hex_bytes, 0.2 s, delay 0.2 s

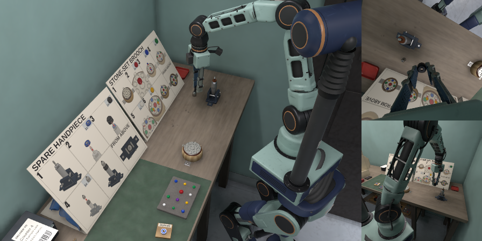R 70 938 1214, 0 100 0, 33 0 -94, 27. Camera 1914, 0 69 73, 100 0 0

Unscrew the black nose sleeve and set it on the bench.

8028009867F67EBC1BFF3
